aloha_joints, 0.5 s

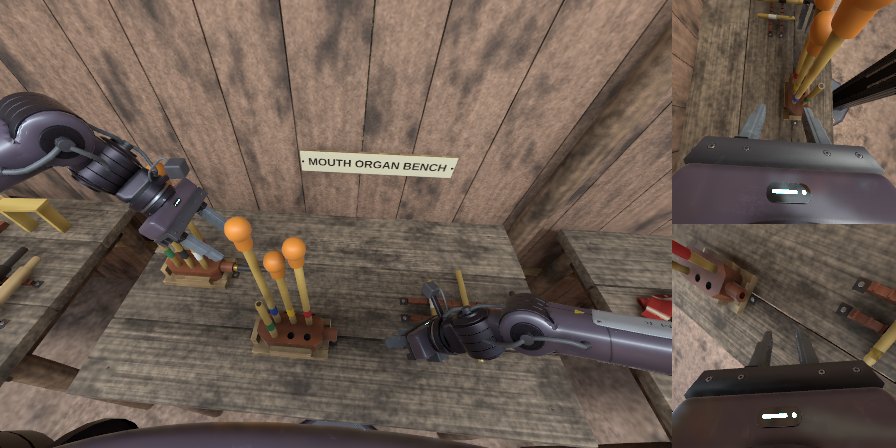R joints 75 67 -119 125 -25 -15 97, 342 -119 97, 18 50 -85, 57 -76 -32, 33. L joints 95 78 -89 110 -75 34 36, 421 248 322, -3 -59 -81, -100 4 1, 52. Torso joints 824. Base. Camera 132 6 732, 65 5 -76, 8 -100 0
[1.662, 1.370, -1.548, 1.926, -1.316, 0.598, 0.634, 0.48, 1.304, 1.165, -2.072, 2.189, -0.428, -0.262, 1.694, 0.30, 0.824, 0.000, 0.000, 0.000]

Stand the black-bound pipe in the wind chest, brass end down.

[1.660, 1.371, -1.549, 1.928, -1.314, 0.597, 0.634, 0.48, 1.448, 1.093, -2.031, 1.989, -0.841, -0.083, 2.030, 0.30, 0.825, 0.000, 0.000, 0.000]
